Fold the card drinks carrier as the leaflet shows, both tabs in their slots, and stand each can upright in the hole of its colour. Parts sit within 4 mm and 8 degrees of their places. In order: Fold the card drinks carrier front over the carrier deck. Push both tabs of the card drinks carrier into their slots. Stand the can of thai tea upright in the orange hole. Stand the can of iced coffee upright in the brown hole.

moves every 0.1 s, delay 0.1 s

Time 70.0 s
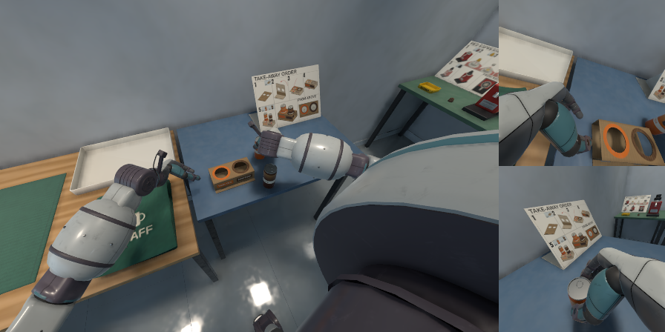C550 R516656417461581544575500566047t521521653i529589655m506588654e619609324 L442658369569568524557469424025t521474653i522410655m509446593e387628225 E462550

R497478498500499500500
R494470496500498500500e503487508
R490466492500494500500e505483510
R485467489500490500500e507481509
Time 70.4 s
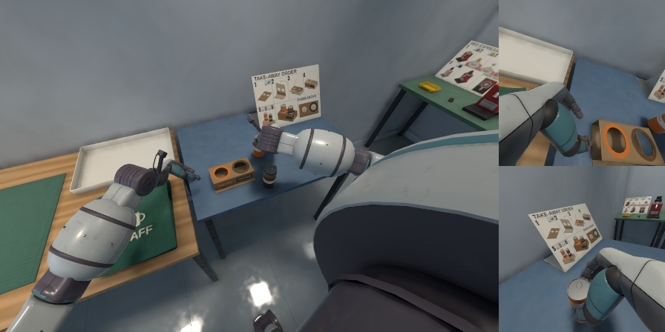C550 R515649416460581543574500567047t521521653i529589655m506587654e620607325 L442658369569568524557469424025t521474653i522410655m509446593e387628225 E462550

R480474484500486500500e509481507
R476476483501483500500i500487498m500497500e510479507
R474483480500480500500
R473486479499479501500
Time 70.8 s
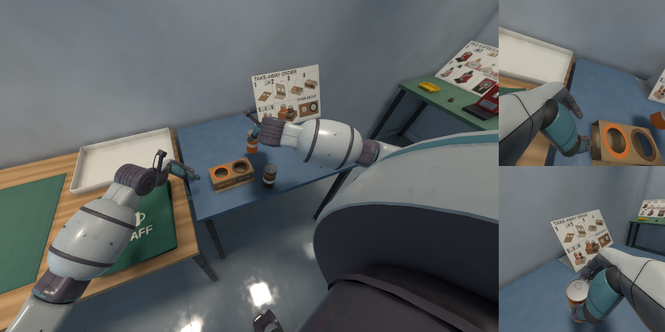C550 R507638410454581536561499579045t520522653i530590655m506585654e623599329 L442658370569568524557469424025t521474653i522410655m509446593e387628225 E462550

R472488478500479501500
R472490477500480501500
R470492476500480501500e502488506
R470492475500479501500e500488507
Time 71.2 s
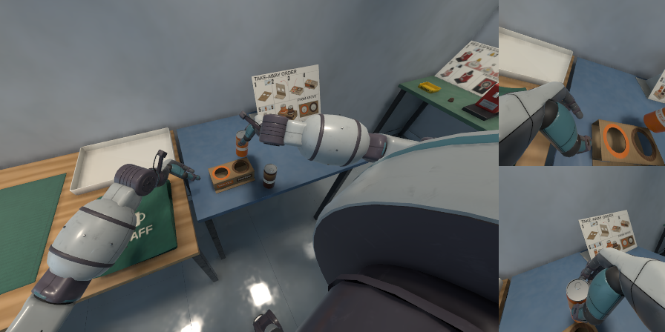C550 R495633400446581521536500593045t520522653i530590655m505585654e625594330 L442658369569568524557469424025t521474653i522410655m509446593e387628225 E462550

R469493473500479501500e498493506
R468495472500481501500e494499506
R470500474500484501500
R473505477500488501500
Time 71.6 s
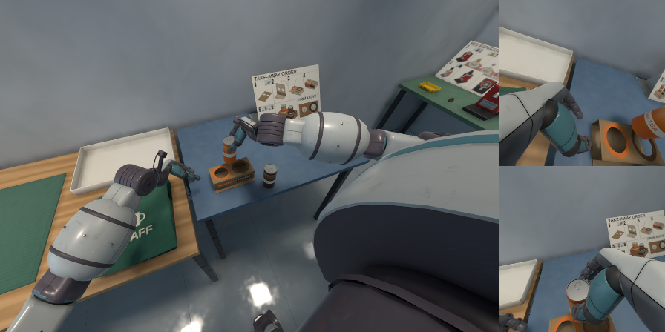C550 R482631389442581505509500600045t520522653i530590655m505585654e624592333 L442658369569568524557469424025t521474653i522410655m509446593e387628225 E462550

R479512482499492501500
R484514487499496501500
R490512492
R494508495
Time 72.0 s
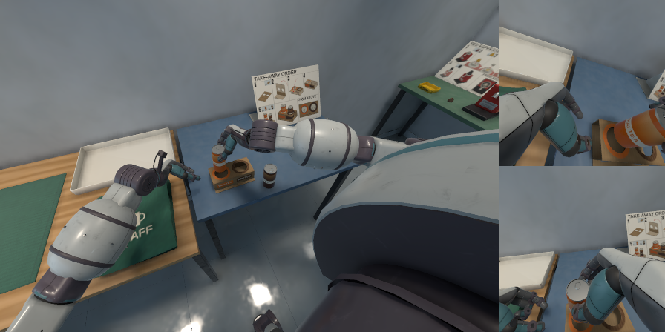C550 R473635382442581498496500600045t520522653i530590655m505585654e619598333 L442658370569568524557469424025t521474653i522410655m509446593e387628225 E462550

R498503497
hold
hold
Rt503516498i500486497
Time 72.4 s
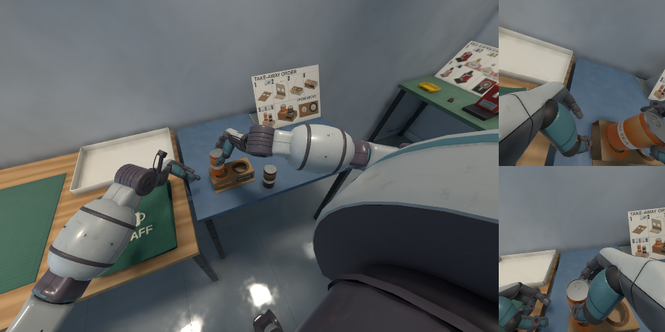C550 R471637380441581498496500600045t520522653i530590655m505585654e618601333 L442658370569568524557469424025t521474653i522410655m509446593e387628225 E462550

R500500501
R500501502500500498500
R501503503500500496500
R501505504500500494500
R501508504500499494500
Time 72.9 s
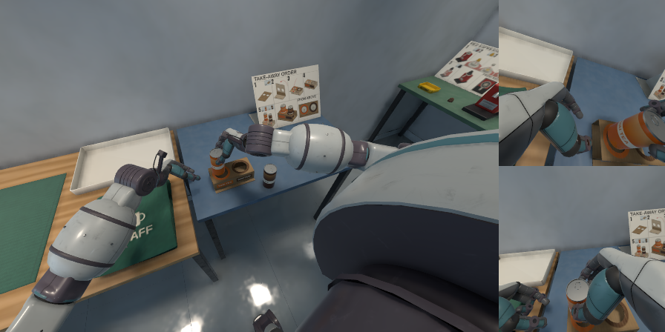C550 R471638381443582498496500600045t521522653i530590655m505585654e617601333 L442658370569568524557469424025t521474653i522410655m509446593e387628225 E462550

R500510503500500496500
R500511502500500498500
R500515500
R501517500e499505497
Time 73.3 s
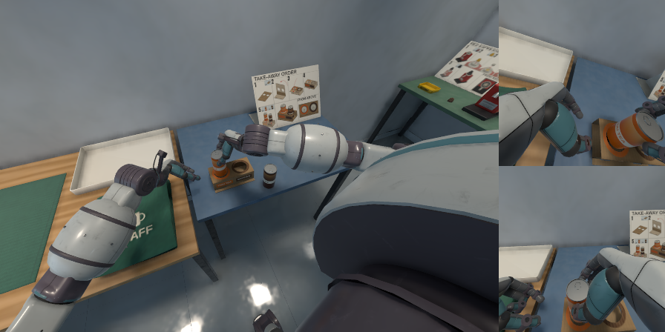C550 R471642382449586497496501600045t521522653i530590655m505585654e614603334 L442658370569568524557469424025t521474653i522410655m509446593e387628225 E462550

R500520500e499506496
R500522501e499508495
R500520500t504517498m501498500e498508494
R500518499e499507495
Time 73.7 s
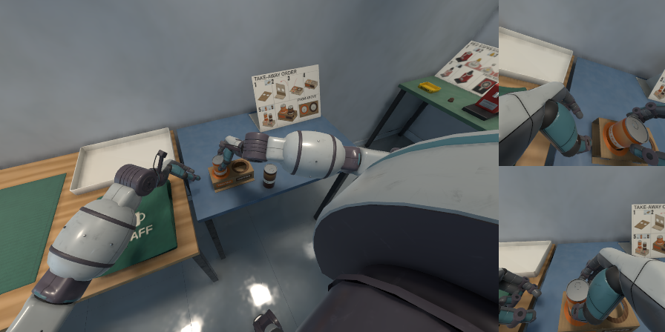C550 R471650382449586497496501600045t521522653i530590655m505585654e614606332 L442658369569568524557469424025t521474653i522410655m509446593e387628225 E462550

R500511500
R501507500
hold
hold
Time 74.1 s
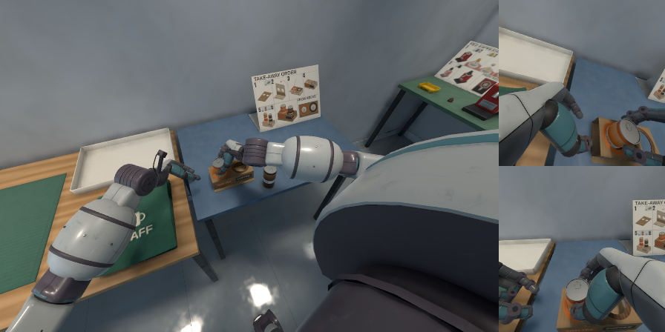C550 R471655383448586497496500600045t523521653i531589655m506585654e614607331 L442658370569568524557469424025t521474653i522410655m509446593e386628226 E462550

hold
hold
R500500501500500500500t500517497m500499499
hold
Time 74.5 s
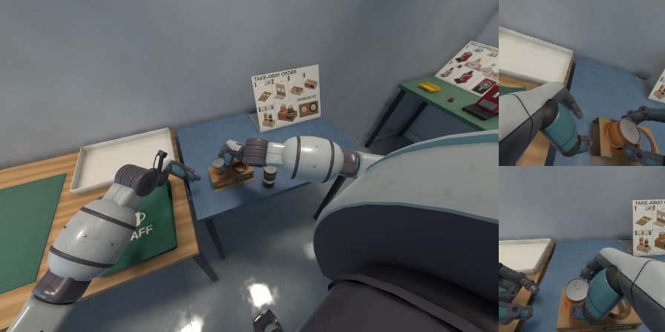C550 R472655383448585497496500600045t524521653i531589655m506584654e614607331 L442658370569568524557469424025t521474653i522410655m509446593e387628225 E462550

hold
hold
hold
R500499500500500500500
hold
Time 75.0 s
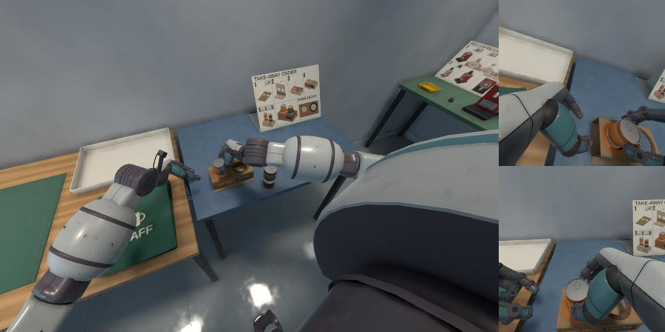C550 R472654382448585497496500600045t523521653i531589655m506585654e614607331 L442658369569568524557469424025t521474653i522410655m509446593e387628225 E462550

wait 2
R500500500t501513499i499490498m500499500
Rt500504500i500497500m500499500
Rt500499500i500501500m500501500
hold
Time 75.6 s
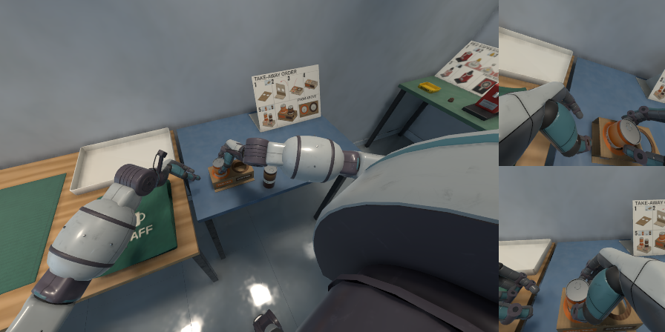C550 R472654382448585497496501600047t522520653i531590655m506585654e614607331 L442658369569568524557469424025t521474653i522410655m509446593e387628225 E462550

R500501500t500499500i500501500m500501500
Rm500502500
Rt500497500i500503500m500503500
Rt500494499i500508499m500509500
Rt500492499i500510499m500513500
Rt500492500i499510499m500514500
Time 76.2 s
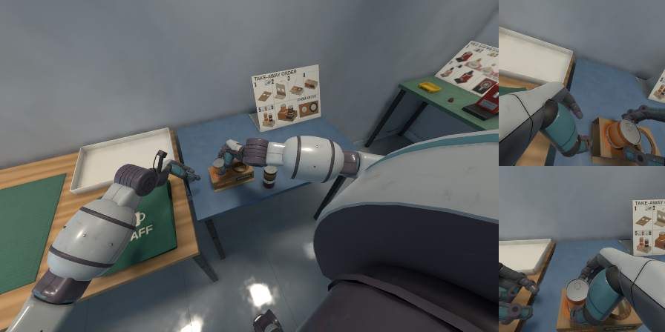C550 R472654382448585497496500600062t521514653i531598655m506594654e614607331 L442658369569568524557469424025t521474653i522410655m509446593e387628225 E462550

Rt500496500i499506500m500510500
Rt500499500
Rt500502500
hold
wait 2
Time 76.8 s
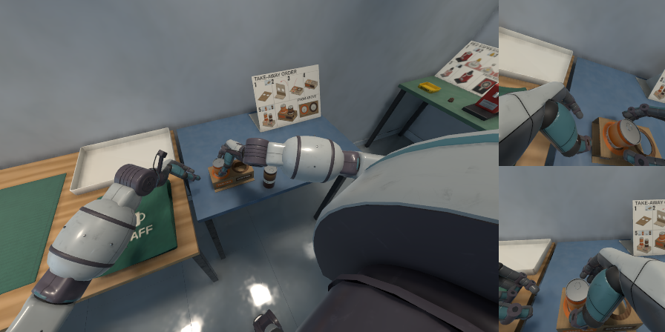C550 R472654382448585497496500600072t521511653i530604655m506604654e614607331 L442658369569568524557469424025t521474653i522410655m509446593e387628225 E462550

R501499500500500499500
R503497500
R506488500500501499500
R509477500500501499500
R511466500
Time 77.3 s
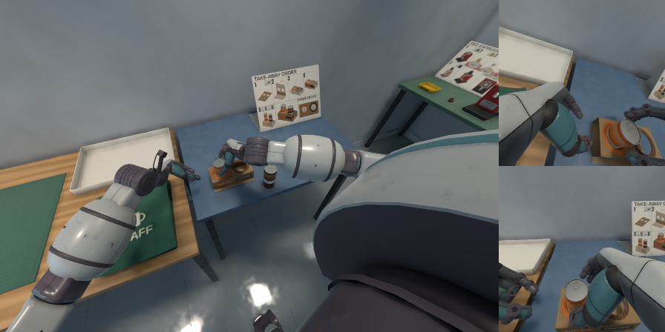C550 R473653382449586498496501600072t521511653i530604655m506604654e615606331 L442658369569568524557469424025t521474653i522410655m509446593e387628225 E462550

R513461500499500499500
R518463499e518464509
R524468498500501500500t500499500i500501500m500501500e524455506
R534480496500502501500t500495500i500505500m500505500e533445499
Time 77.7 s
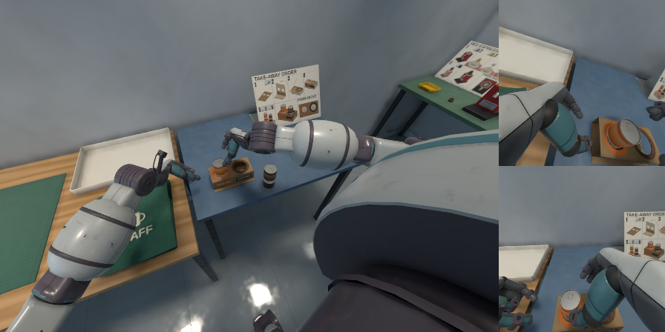C550 R478638382450586498497501600072t521511653i530604655m506604654e621595334 L442658369569568524557469424025t521474653i522410655m509446593e387628225 E462550

R541488494t500494500i500506500m500506500
R539497493499501501500
R532500495500501501500
R527503495499501501500
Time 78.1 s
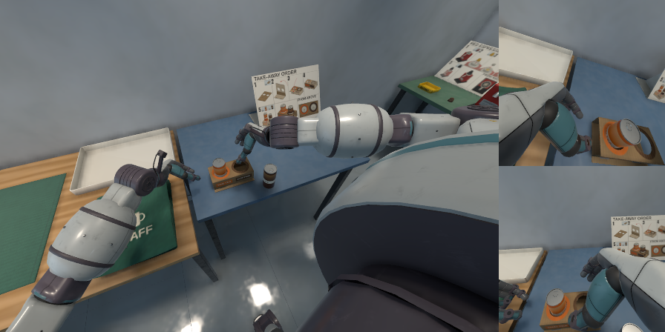C550 R493632380448586500499500600083t521506653i530610655m506610654e634569334 L442658369569568524557469424025t521474653i522410655m509446593e386628225 E462550

R526503496499501501500e499417512
R531503494499501501500e493415509 Le500500500
R540503493500502501500e495422499
R549504492500503502500
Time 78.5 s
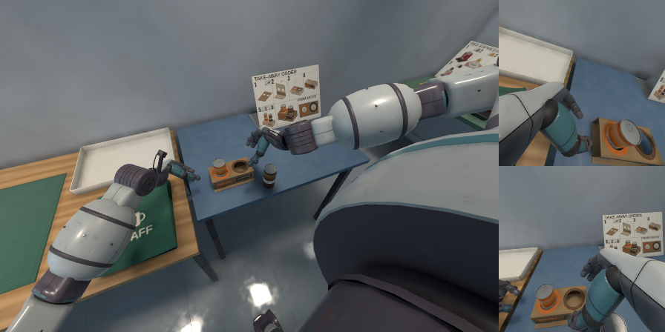C550 R505633378446584500501500600084t521506653i530610655m506610654e635536337 L442658370569568524557469424025t521474653i522410655m509446593e387628225 E462550

R554504491499503502500
R554506490499502502500
R545511492499502502500e511482479
R532516494500502502500e516504482
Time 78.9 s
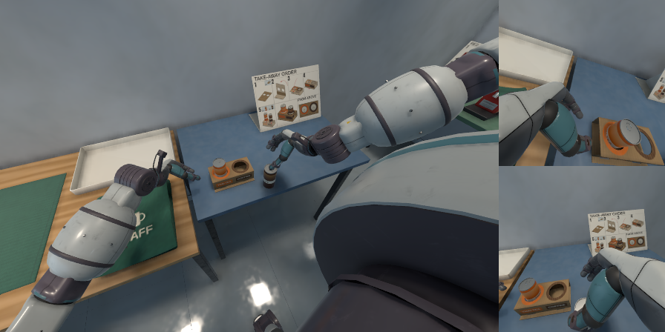C550 R525634375444583503505500600084t521506653i530610655m506610654e635512331 L442658369569568524557469424025t521474653i522410655m509446593e387628225 E462550

R516520497e513519491
R505520499e506522500
R498517500
R496511500
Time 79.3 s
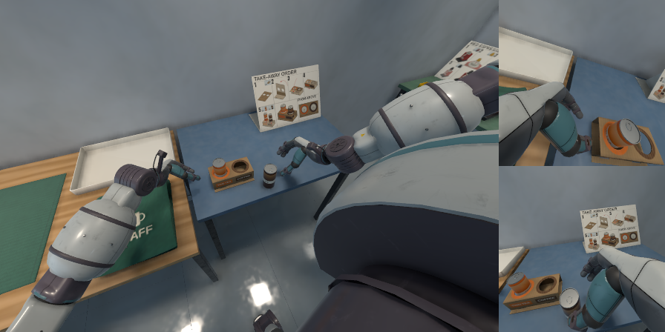C550 R534641373442581504506500600084t521506653i530610655m506610654e640517327 L442658369569568524557469424025t521474653i522410655m509446593e386628225 E462550

R497505500
hold
hold
hold
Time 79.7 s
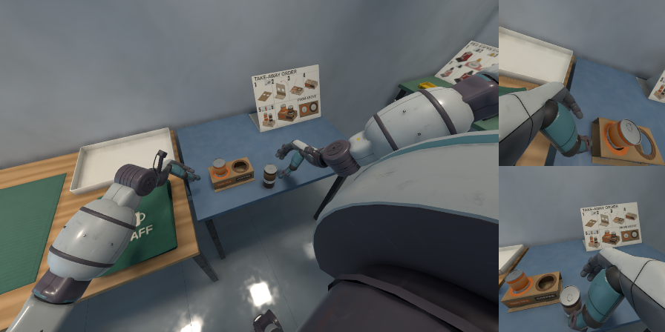C550 R533644373442582504506500600084t521506653i530610655m506610654e640520328 L442658369569568524557469424025t521474653i522410655m509446593e387628225 E462550

R498503501
R496507502
R493512503
R490516504t500504500i500498500m500498500
